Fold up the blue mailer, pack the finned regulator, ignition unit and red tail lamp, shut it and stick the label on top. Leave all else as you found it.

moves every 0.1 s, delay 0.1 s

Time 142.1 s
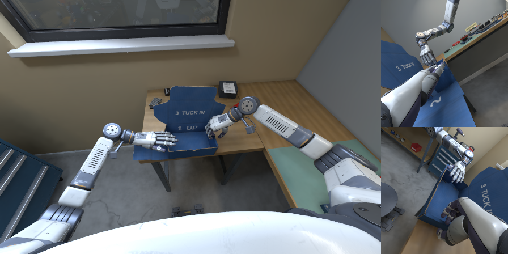C552 R531642342498600501400498494022t515525624i521568626m504556619r488570622l472571609e611598289 L459652327542591497410541488030t556396575i527356596m505346602r482356598l461378585e404625253 E493552

Rm498529511 L449501499506492506500i500499499
Rm499530511 L451506494503489505500l500499500
Rm499530511 L462508492500490503500
Rm499531511 L479506496499494502500
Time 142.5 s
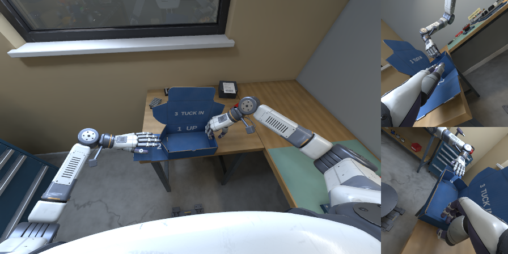C552 R531642342498600501400498494023t515525624i521568626m504558618r488569622l472571609e611598289 L438652325534593509409536479031t556396574i527355595m505346602r482356598l460377585e393621242 E493552

Rm498531510
Rm498529510
hold
Ri500498499r500498499
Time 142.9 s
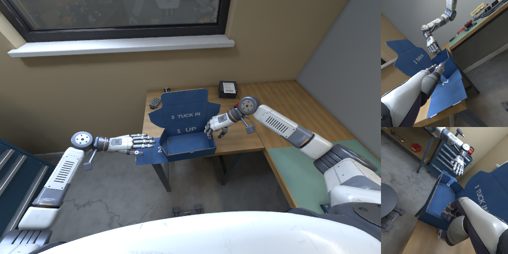C552 R530642342497600501400497494027t515525624i521570626m504565620r488571622l472571609e611598289 L435653324533594509409535476031t556397574i527355595m505346602r482356598l460377585e391620238 E493552

Rm498525509
Rr500497499 L501503504
Rm498524509
Ri500497500m498524510r500497499
Rm498523510r500496499 L501502504
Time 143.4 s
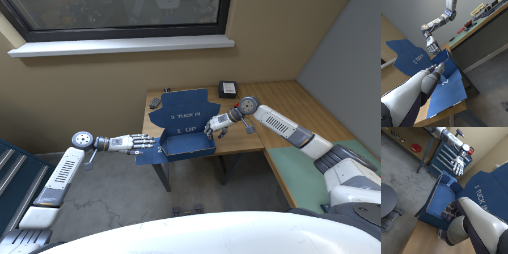C552 R530642342497600501400497494027t515525624i521569625m504565619r488570622l472571609e611598289 L435653324533594509409535476031t556397574i527355595m505346602r482356598l460377585e392620238 E493552

hold
Ri500497499m498522510
R504520501t500493500i500505499m498530508r500504500l500508500 L499505505
R503510501t500484500i500516499m499541506r500511500l501514500 L492520509499504500500
R502499502497499496500i500518499m499541505r500512500 L485536514499507500500
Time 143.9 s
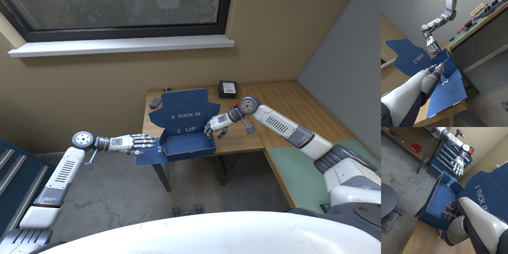C552 R530642342497600501400497494029t515523624i521570625m504565619r487571621l472573609e611598289 L435653324533594509409534476031t556397574i527355595m505346602r482356598l460377585e392620238 E493552

R497489502498498496500i500511500m499540503r500511500 L488536513500506500500
R492478505500496496500i500502501m500501500r500506500l499504500 L497525506
R486482503501492493500i500498501m501483501r500502500 L501512500
R481497504502489491500m501480501
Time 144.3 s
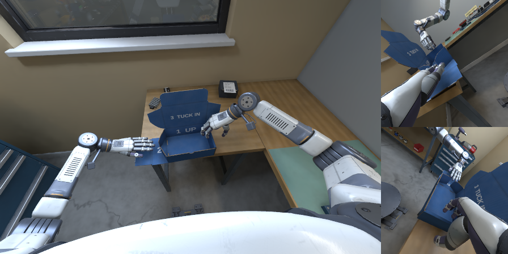C552 R530638341502600499400502492071t515509624i521586625m503605625r487585621l473586609e610596289 L431665326534594506408535483031t556397574i527355595m505346602r482356598l460377585e394621242 E493552

R485524505502492493500
R493546504m500495500 L500501501
R500554501
R501545499
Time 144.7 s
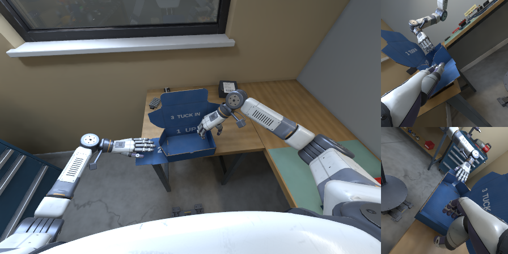C552 R525644343511599502402511482061t515509624i521584626m504585626r487585621l472587609e602599295 L432666327534594507408534483031t556397574i527355595m505346602r482356598l460377585e395622243 E493552

R501532499 L504500500
R499524499 L510501502
R499513500 L524501505
L537502508
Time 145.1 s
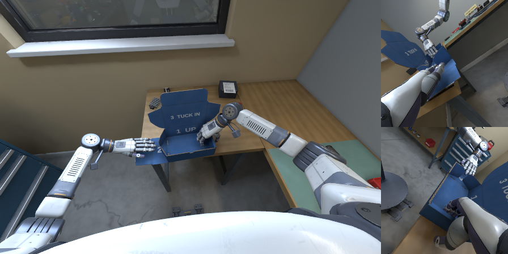C552 R525658343510600502402510482059t515509624i521583625m504583625r487585621l472587609e600604294 L433666327534594507408534483031t556397574i527355595m505346602r482356598l460377585e395622244 E493552

L546502510
Ri499504500m500503500 L548502510
Rm500504500 L546501510i500501501m497501500r500499499
Ri499504500 L545502509r500499499
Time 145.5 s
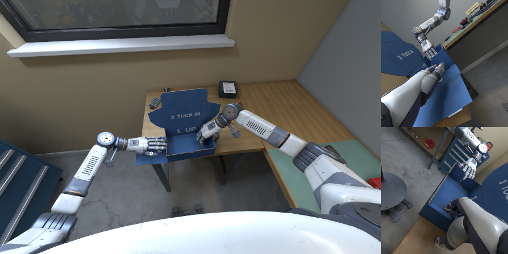C552 R524658344508600502402508482058t515509624i521582625m504582625r487585621l472587609e600604294 L449667330534594507408534483031t556397574i527355595m506346601r483356598l460377585e402625247 E493552

Ri499505501m500504501 L541501507m499500500
L537501505
Ri499505501m500504501 L529501502l500502502
L523501499i500501501
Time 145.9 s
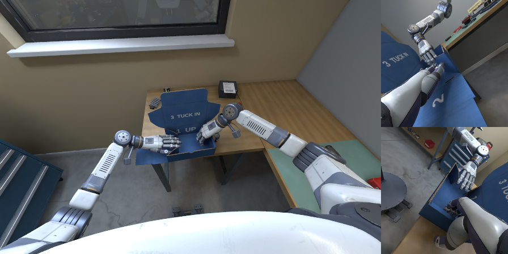C552 R524658344508600502402508482059t515509624i521582625m504584625r487585621l472587609e600604294 L466667333534594507408534483030t556396574i527356596m504347602r483355597l461377585e409628251 E493552

Ri499506500 L513501499l499501501
L505501501l499499498
L497501506l499499498
Ri499507500m500503501 L493501511t500500501l499499498
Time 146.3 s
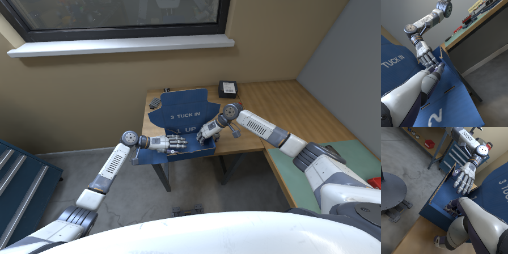C552 R524658344508600502402508482060t515509624i521583625m504584625r487585621l472587609e600604294 L472667333534594507408534483029t556396574i527357597m504347602r483355597l461378587e412629251 E493552

L490501514l499499498
L491501513
L494501509t501500500l499500500
L497499503l499500500
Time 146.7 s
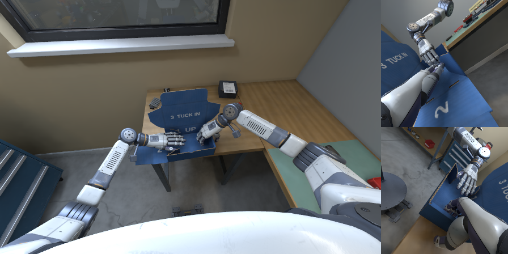C552 R524658344508600502402508481060t515509624i521583625m504585625r487585621l472587609e600604294 L469666337534594507408534483029t556396575i527357597m504347602r483355597l460377585e412628254 E493552

Ri498508500 L497487496t501500500
L494474489
L489463487500498500500
R500509500500500497500 L484461485499496500500t498499499
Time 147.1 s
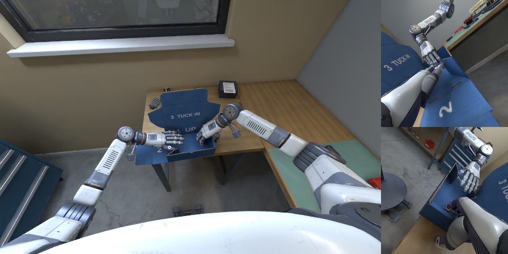C552 R524658344508600502402508481060t515509624i521583625m504585625r487585621l472587609e600604293 L468661335534594507408534483030t556397575i527357597m504347602r483355597l460377585e409628253 E493552

Ri498509501m500503502 L475472478499492500500t497499500
L467485468499487500500l501500500
L462494461499484500500t499500500e477495437
R500510500 L462497460499483500500t502500500
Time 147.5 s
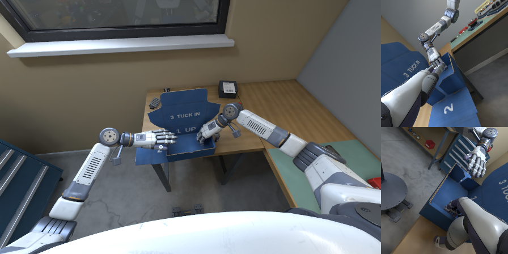C552 R524658344508600502402508481060t515509624i521583626m504585626r487585621l472587609e600604293 L458649326532594510410534473029t554396575i527357597m504347602r483355597l460377585e399626241 E493552

Ri499510499 L467503459499483502500
L472510457497483504500
L475513456496483504500t496498500
Rm500502500 L476514456496482504500t494498500e505481434
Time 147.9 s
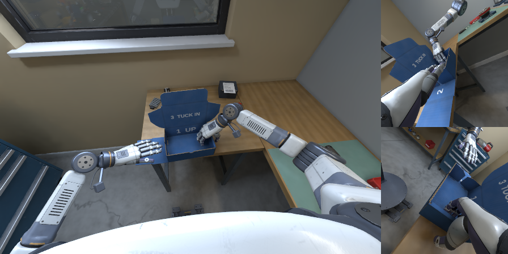C552 R525658344508600502402508481060t515509624i521585626m504585626r487585621l472587609e600604294 L445650309527595516418531452030t557397574i527357597m504347602r483355597l460377585e393621214 E493552

Ri499507499 L475515455496482505500t499500500e513480433
L475517458496482505500
Ri500506499 L474526469496482504500t503501500
L475533482497482503500
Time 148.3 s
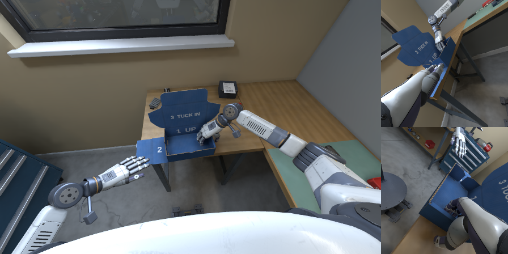C552 R524658344508600502402508481061t515509624i520586625m504585625r487585621l472587609e600604294 L435655291517597517431524431029t554396574i527357597m504347602r483355597l460377585e397613188 E493552

Ri500505500 L483526493498488502500t501500500
L492511499
Ri500505500
Ri500504500 L500501502500500500500
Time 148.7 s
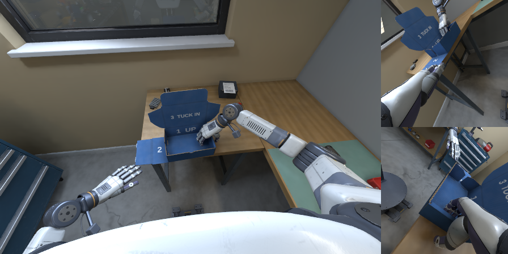C552 R524658344508600502402508481061t515509624i521586625m504584625r487585621l472587609e600604294 L428664285512598517444521420029t556396574i527357597m504347602r483355597l460377585e404612179 E493552

hold
hold
Ri500503500 L504509501503498505500
Ri501503501m499503502 L509517500507496510500
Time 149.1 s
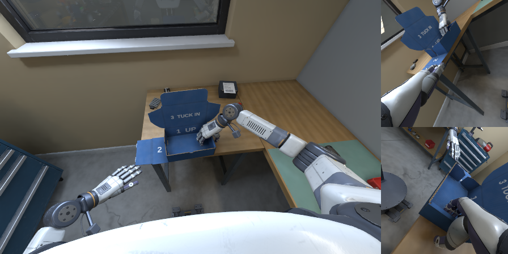C552 R524658344508600502402508481061t515509624i521586625m504584625r487585621l472587609e600604294 L428665285512598517444521420029t556396574i527357597m504347602r483355597l460377585e404612179 E493552

L512522500509495513500
Ri500503501 L510522501509495513500
L505526503508496512500
R501510500i501502500 L501527506507497510500
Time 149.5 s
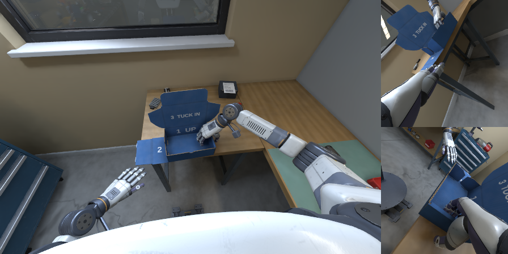C552 R524658344508600502402508481061t515509624i521586626m504584626r487585621l472587609e600604294 L431672286495596528446521419029t556396574i527357597m504347602r483355597l460377585e417615175 E493552

L497518516504498507500e516514510
L495506524e509517517
Ri501502500m498504501 L496490521e504512514
L498480509e501503503
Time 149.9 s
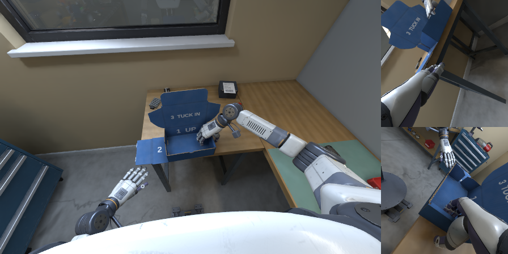C552 R524658344508600502402508481060t515509624i521585625m504583625r487585621l472587609e600604294 L430679291485593534446521418029t556396574i527357597m504347602r483355597l460377585e424620177 E493552

L500474502e502499497
Rm499504501 L499475503500501500500e497499499
Ri500502501m499504501 L493484514500506500500e477502513
Ri500501501 L486496527500511500500e456503529
